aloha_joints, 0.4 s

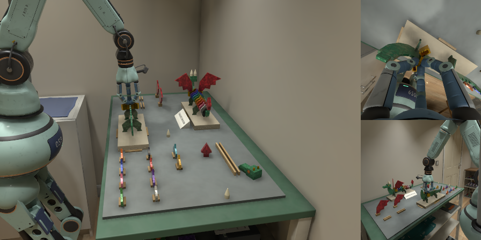R joints -13 14 127 3 31 96, 368 99 121, 3 5 -100, 8 -100 -5, 3, tips 0 -13 146, 7 4 144, -6 4 144. Torso joints 311. Base. Camera 449 -1036 514, 11 91 -39, 99 -11 1
[-0.231, 0.251, 2.219, 0.047, 0.543, 1.681, 0.02, 0.000, -0.013, 0.146, 0.007, 0.004, 0.144, -0.006, 0.004, 0.144, 0.311, 0.000, 0.000, 0.000]

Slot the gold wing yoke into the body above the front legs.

[-0.231, 0.255, 2.219, 0.046, 0.540, 1.682, 0.05, 0.000, -0.016, 0.147, 0.010, 0.005, 0.144, -0.009, 0.005, 0.144, 0.310, 0.000, 0.000, 0.000]
